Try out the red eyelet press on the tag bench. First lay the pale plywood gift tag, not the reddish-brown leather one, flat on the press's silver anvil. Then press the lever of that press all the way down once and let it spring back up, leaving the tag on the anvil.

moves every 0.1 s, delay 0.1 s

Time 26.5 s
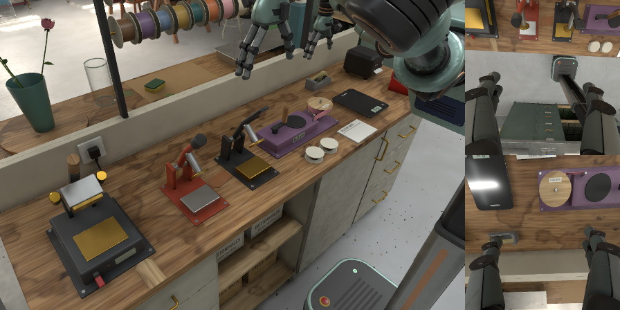C539 R593639591500600500423500436126t500425646i512574647m488574647e641607533 L520579429500600500577500564126t500575645i512426647m488426647e549526354

R502499500 L502499499
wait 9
L501499499
L496498499501498501500
L488496499502494502500
R501499499 L479495498504490503500
L471495496505486504500
L462495492506481504500
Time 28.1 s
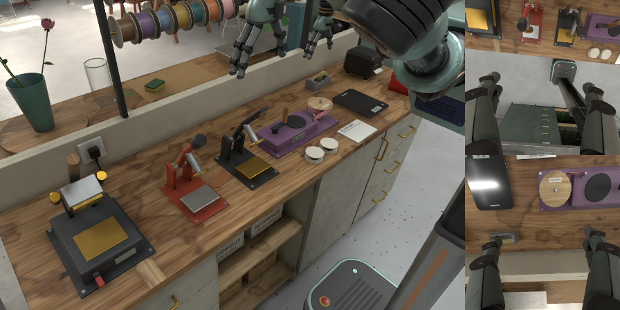C539 R593639591500600500423500436126t500425646i512574647m488574647e641607533 L514578429498600503572500570126t500575645i512426647m488426647e548528354

L454495488507477504500
L448498484508473503500
L444503478507469503500
L442510472507465501500
L444518467506463499500
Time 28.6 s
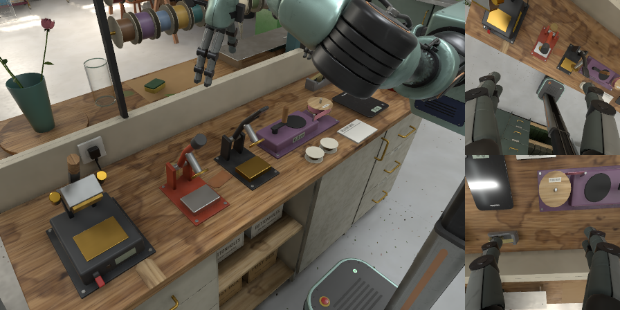C539 R593639591500600500423500436126t500425646i512574647m488574647e641607533 L486578421488599513530491595126t500575645i512426647m488426647e538546352

L446527462505460497500
L451537458504459495500
L458547455502458493500
L468555456500459491500e487542511
L478560457498460489500e491538513
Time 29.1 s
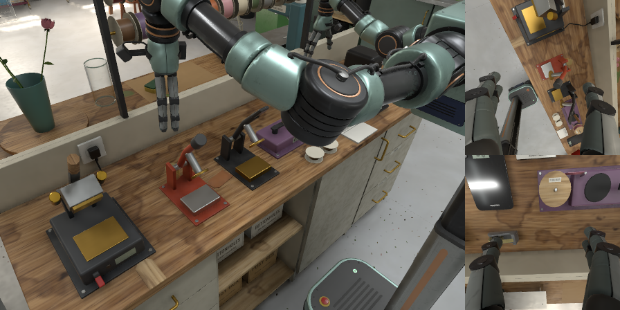C539 R593639591500600500423500436126t500425646i512574647m488574647e641607533 L462593403488598513467484593126t500575645i512426647m488426647e532563355

L488563461496462488500
L498563465494466487500
L505561471493470487500
L510553477493474489500
L513546482493478490500
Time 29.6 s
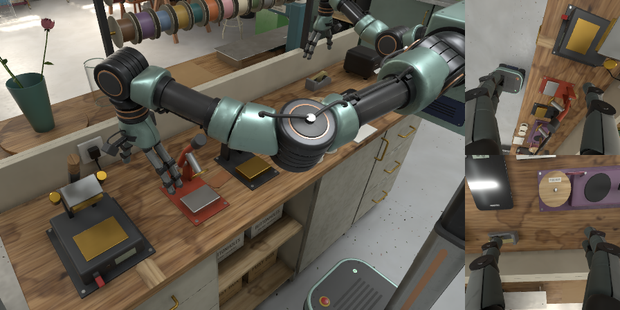C539 R593639591500600500423500436126t500425646i512574647m488574647e641607533 L455625384506600504416503555126t500575645i512426647m488426647e528582361

L514538485494483491500
L512527490495488493500
L510517494496492496500
L507508497498496498500
hold
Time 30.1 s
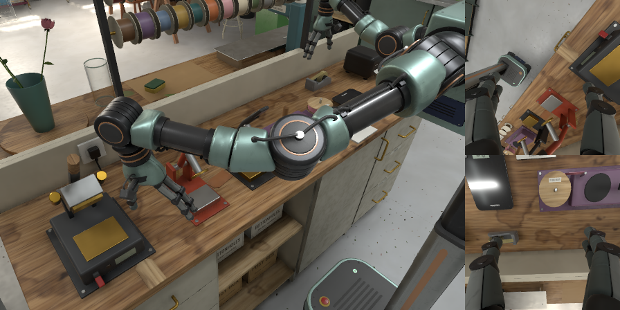C539 R593639591500600500423500436126t500425646i512574647m488574647e641607533 L460644377520598498406520528126t500575645i512426647m488426647e528591366

hold
hold
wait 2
L504497500
L505497500
hold
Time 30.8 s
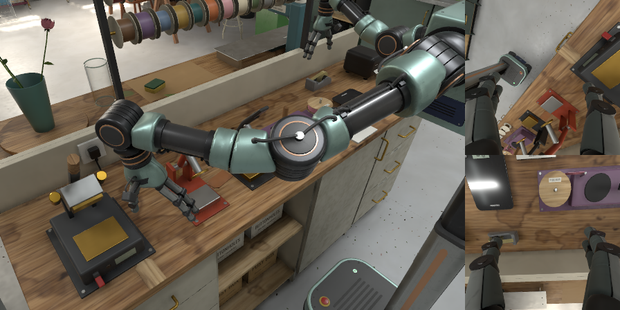C539 R593639591500600500423500436126t500425646i512574647m488574647e641607533 L461644377521598498406520527126t500575645i512426647m488426647e528590365

hold
hold
hold
R502503500e499502500 L503501500e499505502
R502508500e499508500 L503507500e499511502
R502515499e499515500 L503515500e499518502
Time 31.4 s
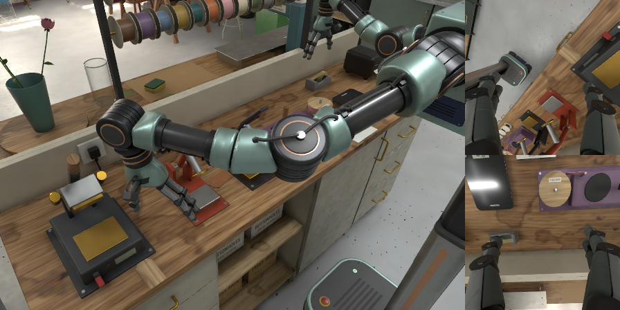C539 R593639591500600500423500436126t500425646i512574647m488574647e641607533 L461644377521598498406520527126t500575645i512426647m488426647e528591365

R502521499e500520500 L503521500e499523503
R502527500e500522500 L503526499e500526503
R502526500e500522500 L503526499e500526503
R502523500e499521500 L503523500e499525503
R502520499e499520500 L503519500e499523502
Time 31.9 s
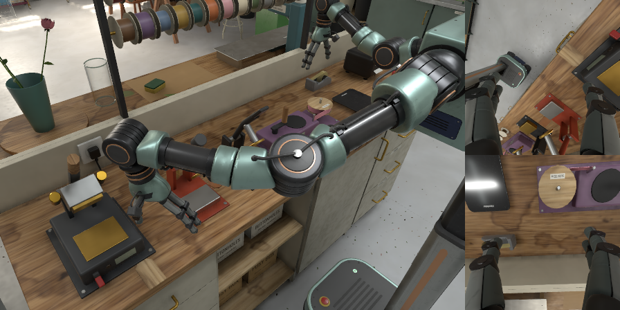C539 R593651591500600500423500436126t500425646i512574647m488574647e642618533 L461656377521598498406521527126t500575645i512426647m488426647e528601365

R502520499e499520500 L503519500e499523502
R502521499e499520500 L503520499e499524503
R501521500e499520501 L502520500e499524503
R501521500e499520501 L502520500e499524502
R501521500e499521501 L503521500e499524502
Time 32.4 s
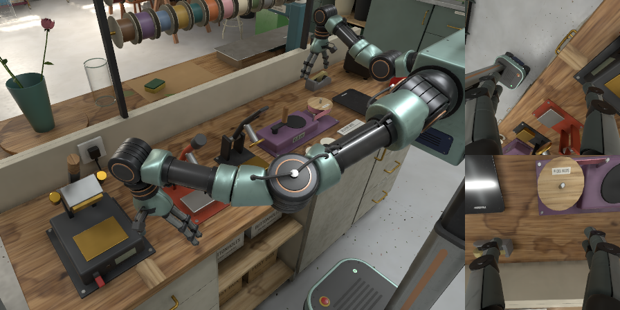C539 R593662591500600500423500436126t500425646i512574647m488574647e642630533 L461667377521598498406521527126t500575645i512426647m488426647e528613365

R502521499e499521500 L503521499e499524502
R502520499e499520500 L503519499e499523502
R502516500e499518501 L503515500e499522502
R502509500e498511502 L502508500e499515502
L502502500
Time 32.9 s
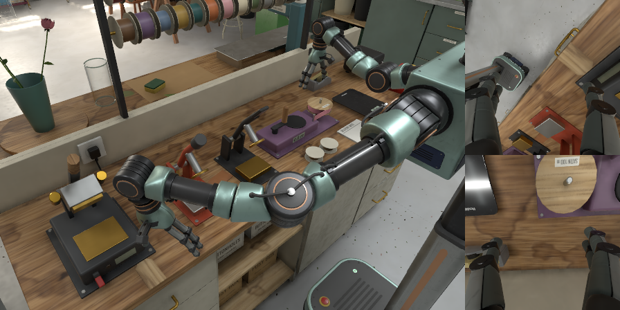C539 R593673591500600500423500436126t500425646i512574647m488574647e642641533 L461678377521598498406521527126t500575645i512426647m488426647e528624365

hold
hold
hold
hold
L501501499500497501500t500492500i500508500m500508500
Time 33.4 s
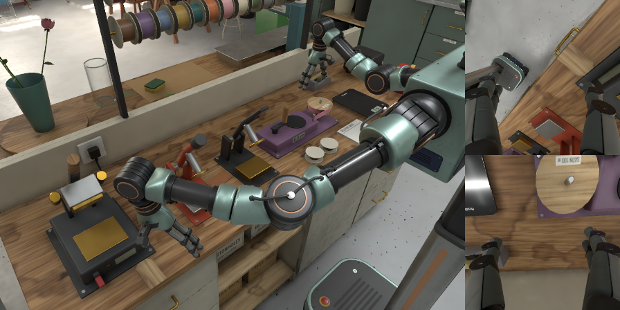C539 R593674591500600500423500436126t500425646i512574647m488574647e642642533 L461679377521598498406520527126t500575645i512426647m488426647e528625365

L500502499499494501500t500488500i500512500m500512500
L498504498499489502500t500489500i500511500m500511500
L497506498499486503500t500491500i500511500m500511500
L495507496498483504500t500493500i500511500m500511500
L494508496498482504500t500494500i500511500m500511500
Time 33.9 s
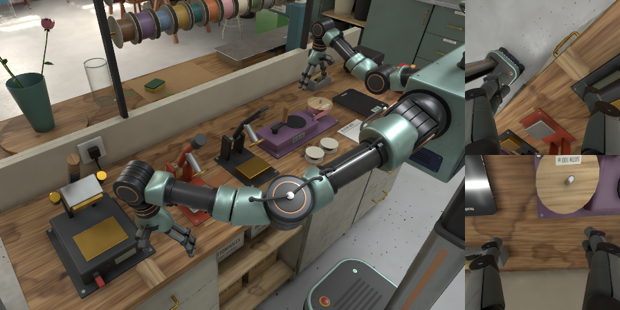C539 R593674591500600500423500436126t500425646i512574647m488574647e642642533 L459681376518598500402518511101t500560646i512442647m488442647e528626365

L494508498499482504500t500494500i500511500m500511500
L495508498499482504500t500494500i500511497m500511497
L495507497498482504500t500493499i500511492m500511492
L495506496498482504500t500492500i500505496m500505496
L494507497498481504500t500491497i500503495m500503495
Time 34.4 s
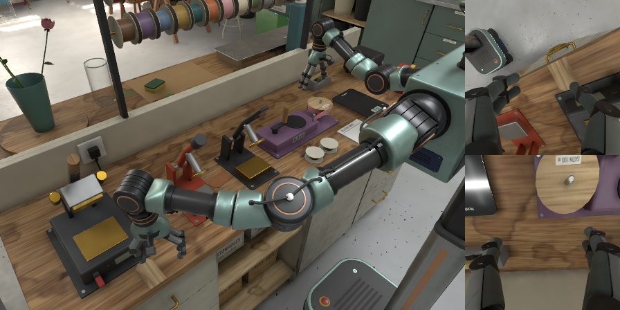C539 R593674591500600500423500436126t500425646i512574647m488574647e642642533 L455685375512599501402512482076t500552646i512459644m488459644e528627365

L494508497499482504500t500491493
L494510498499482504500t500497498i500502499m500502499
L495511498498482504500t500491502i500508498m500508498
L495511498498483504500t500497496i500500499m500500499
L496511497499485504500t500494498i500503499m500503499
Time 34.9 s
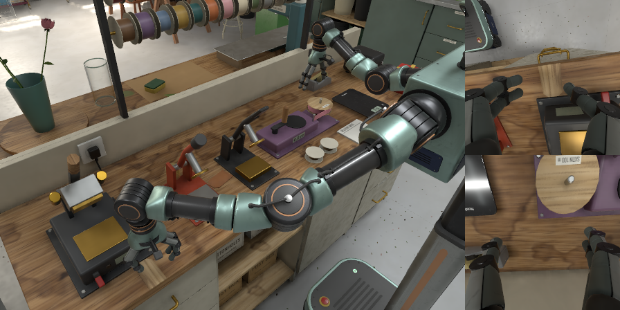C539 R593674591500600500423500436126t500425646i512574647m488574647e642642533 L451691374505600501413505450060t500541643i512464639m488464639e528629367

L498512498499489503500t500491496i500505499m500505499
L500512499499493502500t500502497i500497500m500497500
L502507500
L502501499500499501500
Lt500503500
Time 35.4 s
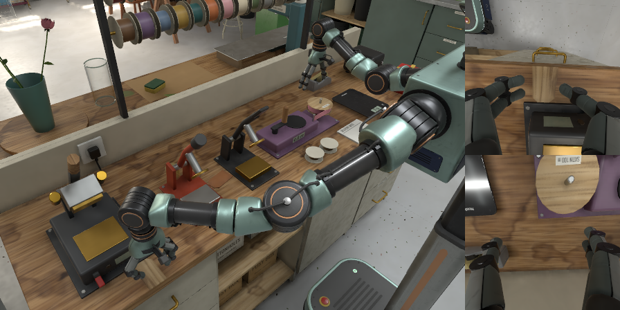C539 R593674591500600500423500436126t500425646i512574647m488574647e642642533 L449697373500600500423500436057t500537637i512463638m488463638e529632367

hold
L502500500
L502505500
L502512499
L501518499
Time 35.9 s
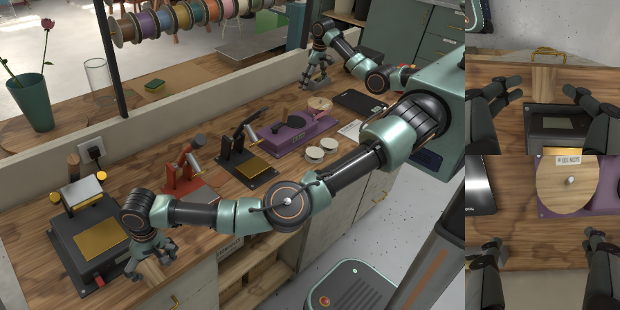C539 R593674591500600500423500436126t500425646i512574647m488574647e642642533 L449698373500600500423500436060t500539638i512462638m488462638e529632368

L501521499
L502518500
L502513500
L502509500
L503507500
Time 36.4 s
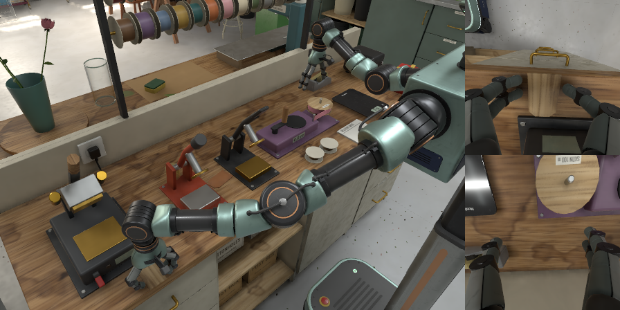C539 R593674591500600500423500436126t500425646i512574647m488574647e642642533 L449707373500600500423500436060t500539637i512462638m488462638e528636373

L503507500
R499499499 Li500500501m500500501
hold
Lt500501501
Lt500498499i500505495m500504495
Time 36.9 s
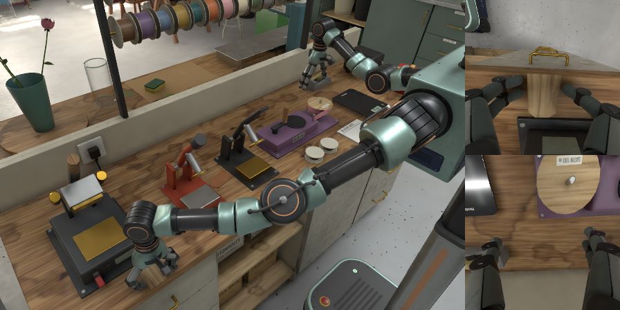C539 R593674591500600500423500436126t500425646i512574647m488574647e641642533 L449708373499600500423499436059t500539637i512462638m488462638e527636374

L502505500t500495493i500505493m500505493
R500499499 L503504500i500505494m500505494
L503503500i500504497m500504497
L503502500t500498498i500504499m500505499
L504501500t500498500i500504500
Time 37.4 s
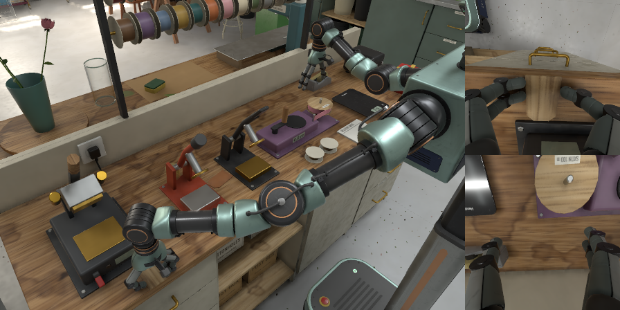C539 R593674591500600500423500436126t500425646i512574647m488574647e641642533 L448709372500600500423500436048t500534629i512469631m488469631e527636374

Lt500497500i500505500m500505500
Lt500501503i500501500m500501500
L502500500t500498501i500501499m500501499
L502497500t500497501i500502499m500502499
L502493500
L502488500t500496499i500503500
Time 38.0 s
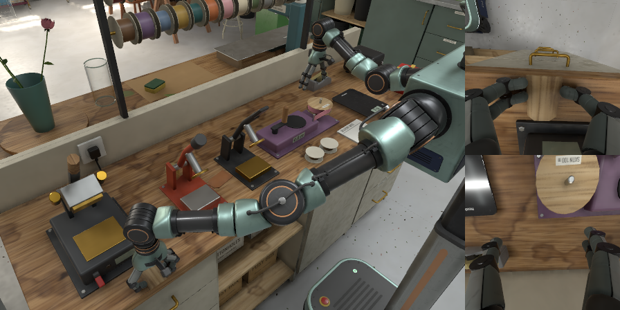C539 R593674591500600500423500436126t500425646i512574647m488574647e641642533 L449709373500600500423500436044t500534631i512472630m488472630e527636375

L502486500t500496498m500503500
L503486499t500495497i500504499m500504499
L503488499i500505498m500504499
L502492500t500495498i500506498
Li500507498
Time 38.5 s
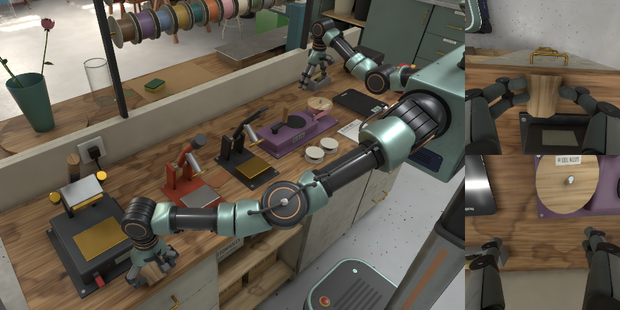C539 R593674591500600500423500436126t500425646i512574647m488574647e641642533 L449704373500600500423500436042t500532630i512471631m488475630e528635371

Lt500495498
Lm500501500
L503498500
L506497501501502500500t500494497i500510497m500503499
L509496502502506499500
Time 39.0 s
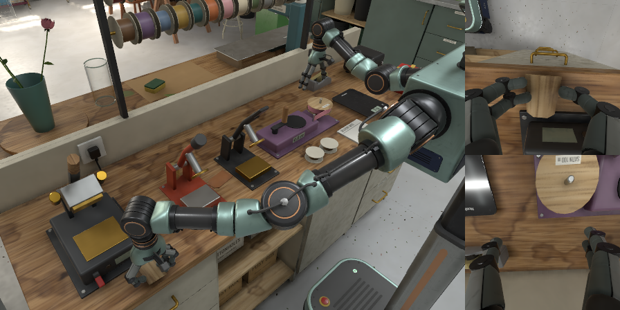C539 R593674591500600500423500436126t500425646i512574647m488574647e641642533 L449703373500600500423500436041t500532630i512470632m488477629e528634371

L514494505503511498500
L517493509505515498500
L519492512505517497500
L518492515506519497500
L515492519506519498500
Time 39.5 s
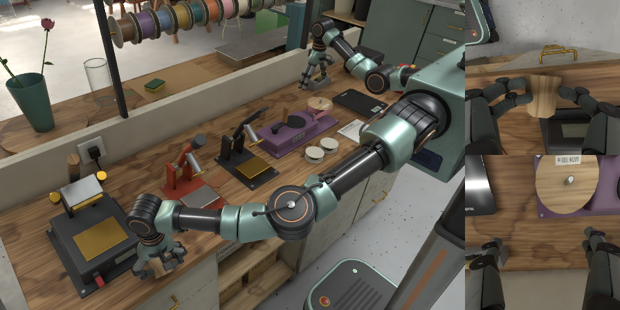C539 R593674591500600500423500436126t500425646i512574647m488574647e641642533 L455701376504600505412506453039t500531629i512470632m488479629e531632363

L513493522506519499500
L511493524506519499500
L510493525506518499500
L509494527506518499500
L508494527506518500500
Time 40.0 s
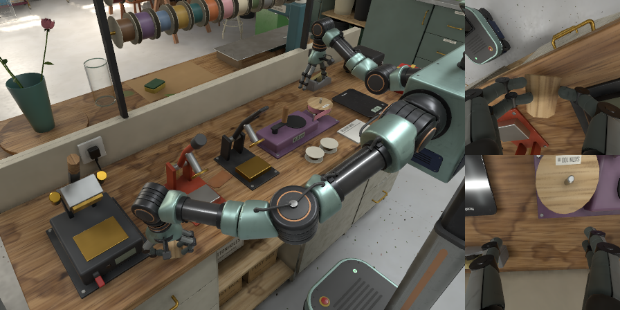C539 R593674591500600500423500436126t500425646i512574647m488574647e641642533 L461698389510598514401512489039t500531629i512470632m488479629e532631362

L507494528506518500500
L506494528506519500500
L506495528506518500500
L505496528506518500500
L505495528506518500500
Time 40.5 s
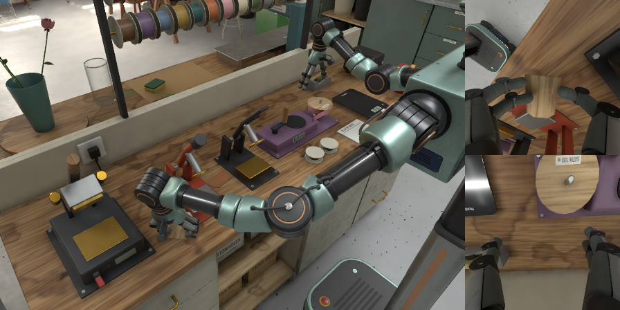C539 R593674591500600500423500436126t500425646i512574647m488574647e641642533 L463696403516597519403512520039t500531629i512470632m488479629e530636368

L505495529507519500500
L505495528507518500500
L505496528506518500500
L505495529506518501500
L505495529506519501500
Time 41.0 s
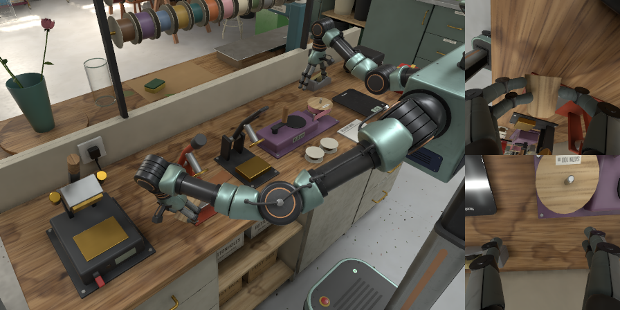C539 R593674591500600500423500436126t500425646i512574647m488574647e641642533 L465694419524594524416507554039t500531629i512470632m488479629e527642382

L505495527506518501500
L505495525506516500500
L505495519504512500500
L504496513503508500500t500494499i500511496m500500501
L503497506
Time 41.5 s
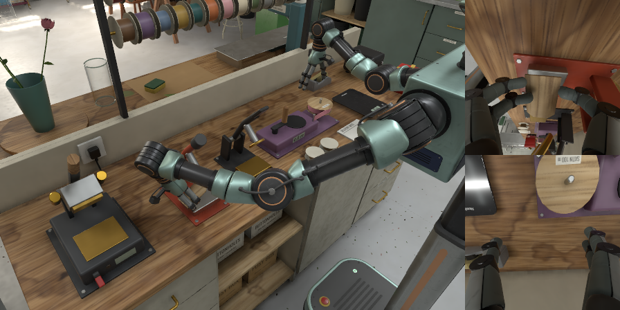C539 R593674591500600500423500436126t500425646i512574647m488574647e641642533 L467692432530592525434501575039t500531629i512470632m488479629e525642393

hold
hold
hold
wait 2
L501499499
hold
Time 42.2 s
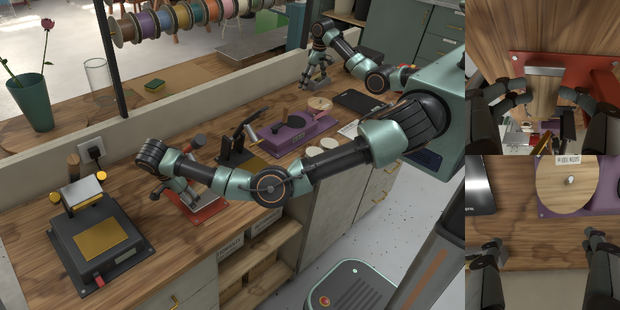C539 R593674591500600500423500436126t500425646i512574647m488574647e641642533 L467692433531592526435500576039t500531630i512470632m488479629e525642394

hold
L502499500500501500500
hold
L503499501
L506502504
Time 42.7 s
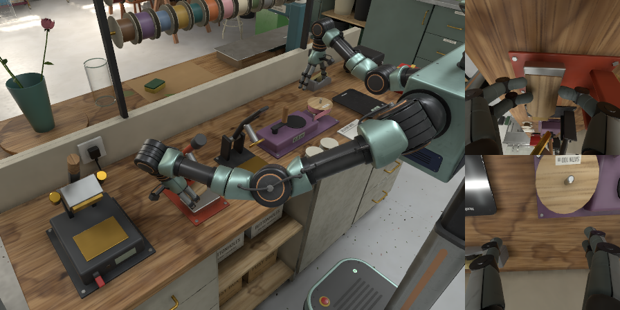C539 R593674591500600500423500436126t500425646i512574647m488574647e641642533 L467693433531592525436500577039t500531630i512470632m488479629e525642395

L509505507501499500500
L510508509501499499500
L509510509501500499500
L507511506501500499500
L505511503
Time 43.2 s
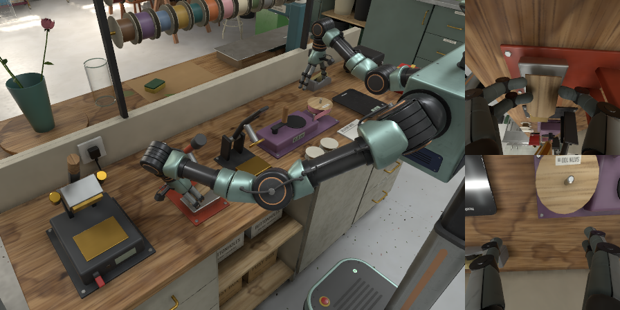C539 R593674591500600500423500436126t500425646i512574647m488574647e641642533 L470697436532591527436500577039t500531630i512470632m488479629e527645394

L503509500
L502508500
hold
hold
hold
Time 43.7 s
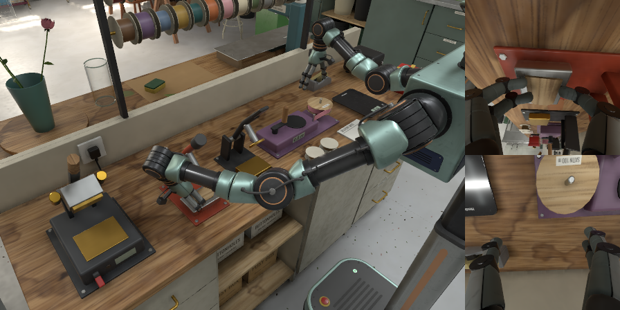C539 R593674591500600500423500436126t500425646i512574647m488574647e641642533 L471700437532591527435500576040t500532630i512471631m488479629e527646396

hold
Lt500495498i500507498
L501500500t500498500i500503500
L501499500t500501501i500499500m500499500
L501497500t500502503i500498500m500498500
L502496500t500504505i500496501m500496500
L502494499t500505507i500493506m500491500
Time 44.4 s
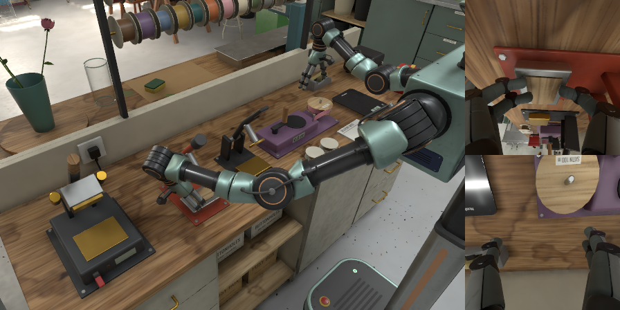C539 R593674591500600500423500436126t500425646i512574647m488574647e641642533 L470700437532591527435501576041t500533632i512470631m488478630e527646396

L502493499t500511512i500490515m500483516
L502492499t500519510i500484513m500477516
L503489494499498500500t500522506i500476510m500477512
L503487487497496499500t500513501i500475505m500484504
L502479476495492499500i500487501m500489501
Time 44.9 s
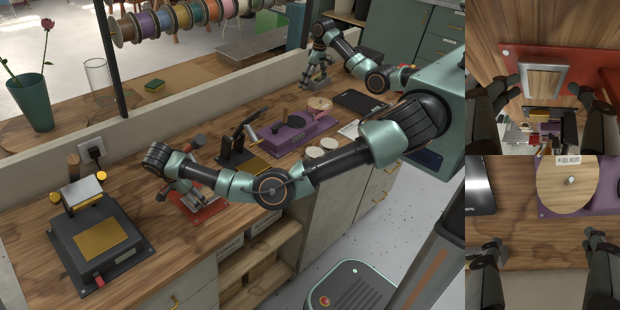C539 R593674591500600500423500436126t500425646i512574647m488574647e641642533 L470697436532591527435501576083t500553646i512452646m488453645e527645394

L504474470493490498500i500498499
L505477472494491498500i500502499
L505483480496493499500
L503490489i500501500m500499500
L502496497499499500500
